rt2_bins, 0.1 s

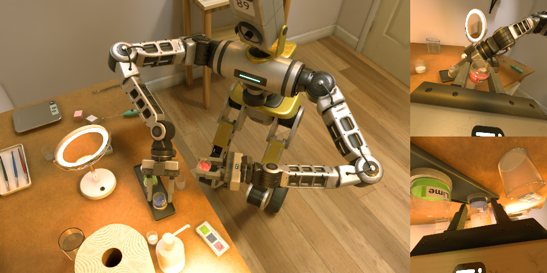R 558 -91 781, 63 28 -72, -41 91 0, 53. L 447 -4 866, 34 -94 0, -94 -34 0, 40. Base. Camera 992 304 1706, -59 -32 -75, -48 88 0

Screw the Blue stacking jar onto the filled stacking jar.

0 128 128 128 128 128 128 121 128 128 128 128 128 128 186 128 128 128
